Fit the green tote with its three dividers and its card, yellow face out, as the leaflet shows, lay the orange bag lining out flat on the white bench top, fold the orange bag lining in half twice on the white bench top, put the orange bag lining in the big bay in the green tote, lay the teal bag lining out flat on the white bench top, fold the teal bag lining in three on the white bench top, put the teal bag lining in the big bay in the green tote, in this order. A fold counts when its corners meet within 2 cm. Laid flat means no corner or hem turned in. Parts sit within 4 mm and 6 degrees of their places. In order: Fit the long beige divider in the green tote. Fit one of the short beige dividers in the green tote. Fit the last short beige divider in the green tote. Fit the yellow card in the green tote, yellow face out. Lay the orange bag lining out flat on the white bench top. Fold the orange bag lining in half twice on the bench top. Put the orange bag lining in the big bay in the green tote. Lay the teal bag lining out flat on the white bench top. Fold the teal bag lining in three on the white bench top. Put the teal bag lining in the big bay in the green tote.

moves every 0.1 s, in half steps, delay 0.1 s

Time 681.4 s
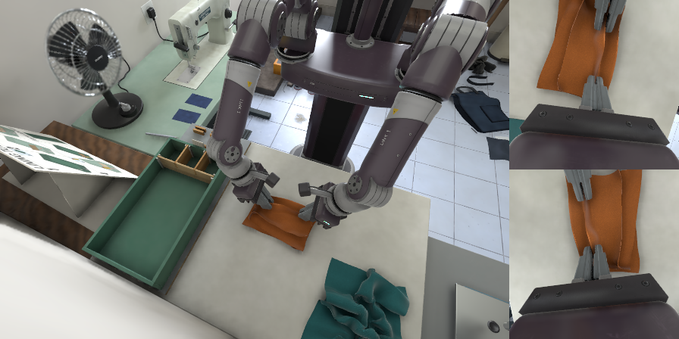C557 R502662326541590484466499406008e501567384 L526661317458590515534501594002e579565353

hold
hold
R503504503500500500505 L503504503500500500510
R503504503500500500515 L503506503500500500520
R501504502
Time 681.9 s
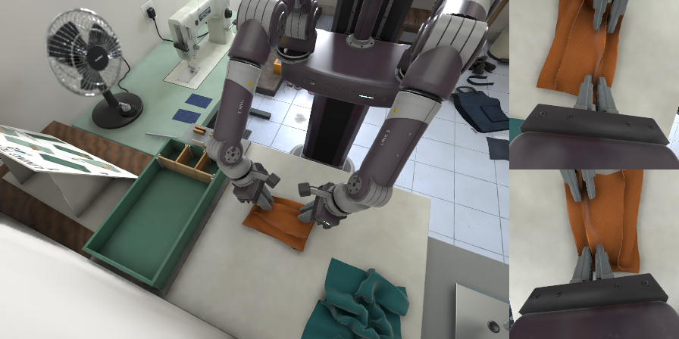C557 R502662326541590484466499406022e501567384 L526661317458589514534501594022e579565353

R501504502500500497509 L502506506500500500509
hold
R502504506501502502509 L501506504502502499509
hold
R503504503500500500508 L502506506500500500509
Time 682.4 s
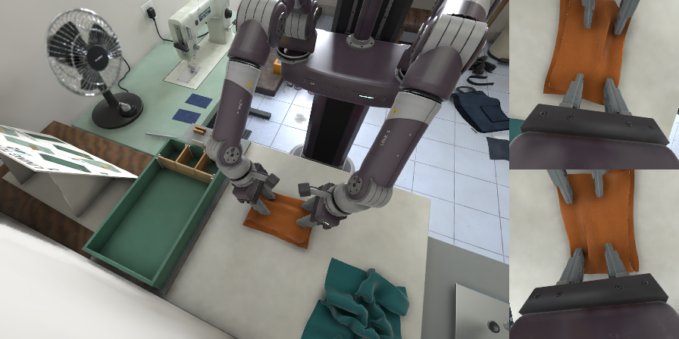C557 R502662326541590484466499406040e501567384 L526661317458589515534501594039e579565353

R503504503
R501504504500500500506 L504508505500500497505
L503508503502500499500
R503504503
hold
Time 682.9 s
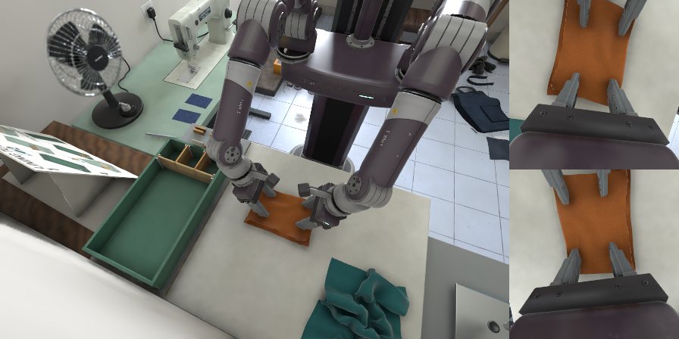C557 R502662326541590484466499406053e501567384 L526661317458589515534500594052e579565353

L503506503499500498500
hold
hold
R501486504 L503490503
R503470503500500500490 L501474502500502500504
